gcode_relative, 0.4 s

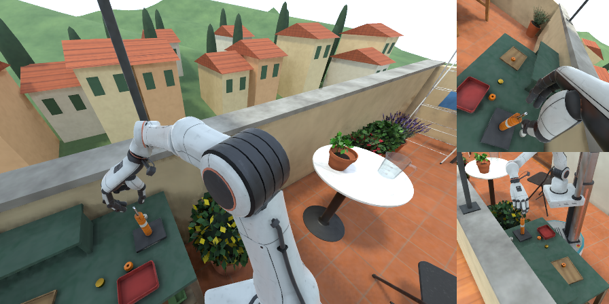R 471 423 1015, -1 0 -100, -21 98 0, 38, tips 21 37 176, 34 96 178, 9 96 178, -14 57 94, -30 55 84. Base. Camera 25 141 1565, 77 -16 -62, -20 -98 0

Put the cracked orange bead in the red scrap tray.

G91 G1 X-0.1 Y-0.8 Z-60.9 A0.0 B0.0 C0.0 S26.2
M100 (thumb) -0.3 7.6 0.0
M100 (index) 0.0 -9.3 0.0
M100 (middle) 0.0 -7.4 0.0
